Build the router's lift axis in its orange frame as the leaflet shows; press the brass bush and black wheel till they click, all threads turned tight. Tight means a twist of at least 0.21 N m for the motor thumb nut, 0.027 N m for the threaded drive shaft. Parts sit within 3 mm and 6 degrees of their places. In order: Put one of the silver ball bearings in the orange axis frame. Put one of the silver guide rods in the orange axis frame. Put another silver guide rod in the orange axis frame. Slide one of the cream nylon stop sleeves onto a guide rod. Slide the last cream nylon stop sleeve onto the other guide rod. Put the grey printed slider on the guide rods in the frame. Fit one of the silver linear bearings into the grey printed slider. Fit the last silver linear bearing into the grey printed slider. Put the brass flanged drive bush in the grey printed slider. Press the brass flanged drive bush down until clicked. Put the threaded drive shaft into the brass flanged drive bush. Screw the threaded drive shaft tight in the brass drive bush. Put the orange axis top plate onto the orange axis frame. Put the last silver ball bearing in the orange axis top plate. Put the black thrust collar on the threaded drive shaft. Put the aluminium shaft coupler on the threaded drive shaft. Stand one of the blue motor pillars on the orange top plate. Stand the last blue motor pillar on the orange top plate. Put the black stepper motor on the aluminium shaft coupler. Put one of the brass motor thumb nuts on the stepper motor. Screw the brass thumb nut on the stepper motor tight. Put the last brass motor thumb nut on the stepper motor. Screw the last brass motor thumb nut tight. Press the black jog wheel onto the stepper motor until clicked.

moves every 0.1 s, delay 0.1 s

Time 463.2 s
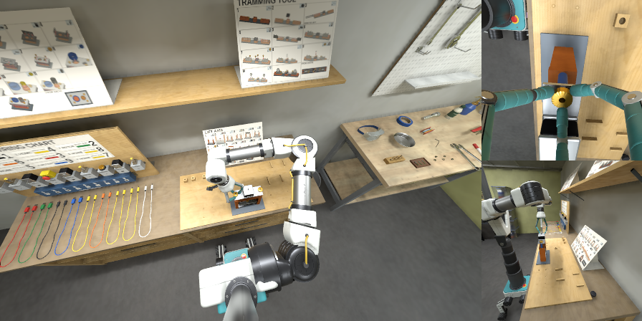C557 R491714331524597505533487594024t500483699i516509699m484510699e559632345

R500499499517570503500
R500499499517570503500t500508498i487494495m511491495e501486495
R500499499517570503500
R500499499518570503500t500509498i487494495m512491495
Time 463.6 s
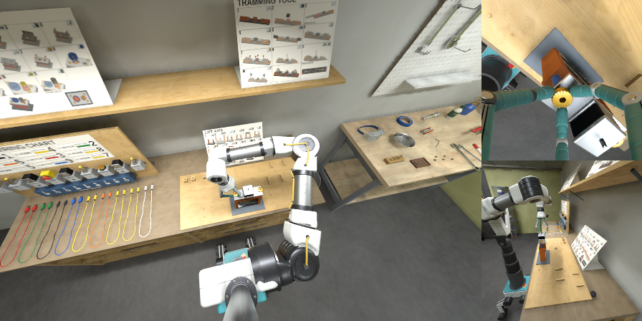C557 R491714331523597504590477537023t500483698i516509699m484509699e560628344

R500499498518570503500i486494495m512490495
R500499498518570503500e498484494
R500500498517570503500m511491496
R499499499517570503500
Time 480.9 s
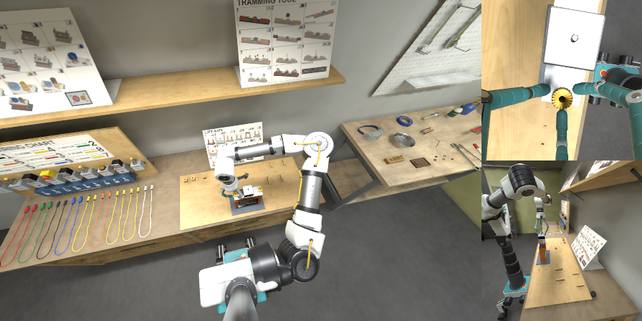C557 R491715331512599503484505401034t500476699i520511700m480512699e567620339

hold
hold
R499500498
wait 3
R499499499500501500500t500501500i499500500
R499499499500503500500t500505500i495498500m503498500
R499498499501508500500e502496498
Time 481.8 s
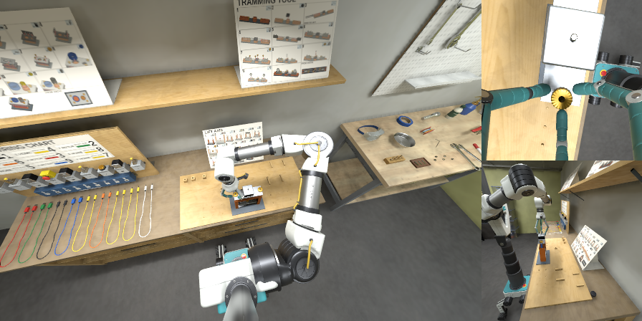C557 R491715331512599503483505402033t500477699i520511699m480512699e567620339

R499499499502513500500t500505500i496497500m503498500
R499498499503517501500i500499500m503498501
R499499498503520501500t500503499i496497498m503498499
R499499498503521501500t500508497i488494496m509495497
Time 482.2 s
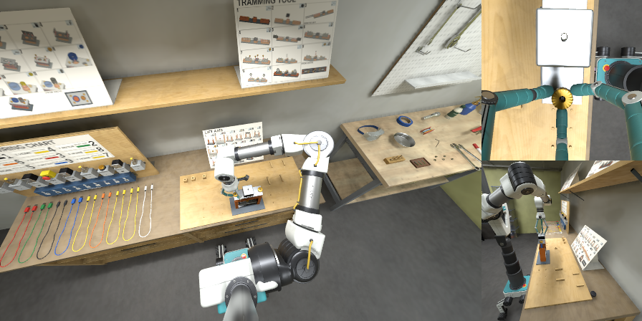C557 R491715331512599503469507405026t500481700i518509700m483510700e567618338

R499499498502522500500t500513495i480491493m515491494
R499499498502522500500t500514495i479491492m516490493
R499499498502522500500m516489493
R499498498503522501500t500514495i478492492m515488493
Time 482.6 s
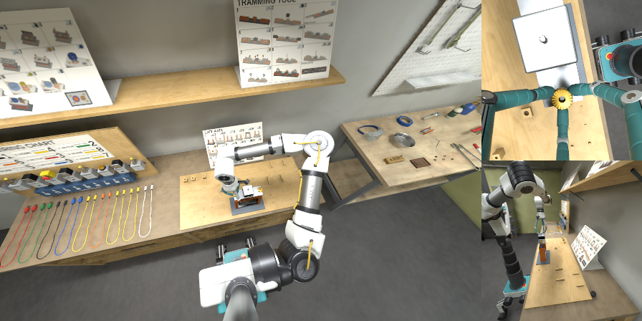C557 R491715331512599503446509416022t500483699i517507699m486510698e566617338

R499498498503522501500t500515495i476493492m515486493
R499498498503522500500i476495492e500492496
R499499498500500500500m514484493
Ri476496492
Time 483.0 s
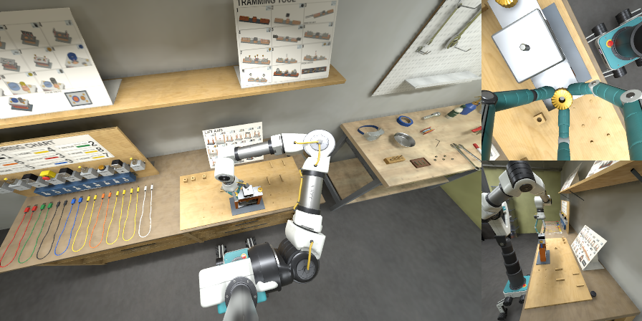C557 R491715331512599503427511432022t500483698i517506699m487511698e566615337

hold
Ri476497492m514484493
hold
hold
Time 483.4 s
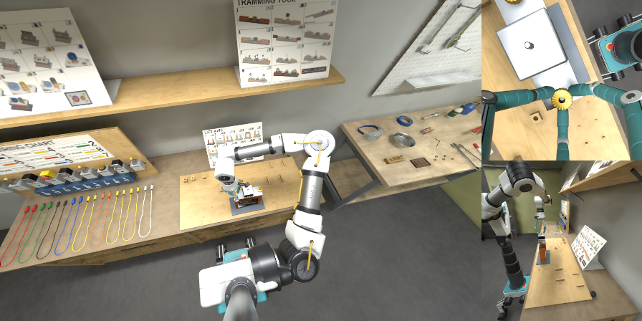C557 R491715331512599503434510426022t500483699i516507699m485510698e566615337

R498498499501504500500
R498497498501510500500
R498497498501512500500i476496492m514483493
hold
hold
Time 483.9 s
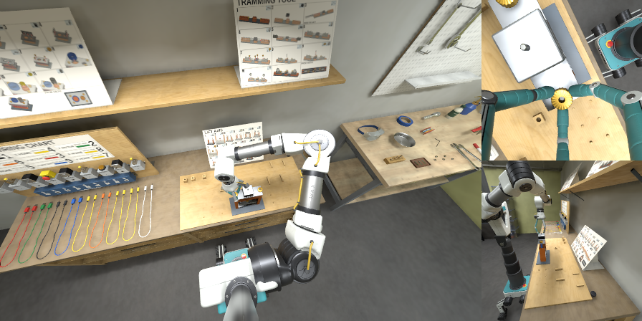C557 R491715331512599502428510431022t500483699i515508699m486510698e565615337

hold
hold
R498497498501506500500i476496492m514482493
R498497498502511500500
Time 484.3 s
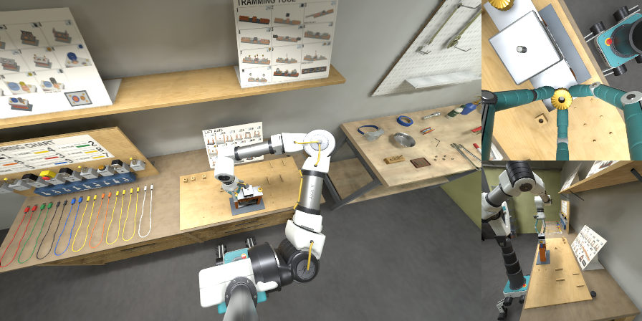C557 R491715331512599502426510434022t500483699i515508699m485510698e565615337

R498497498502511500500
hold
hold
hold
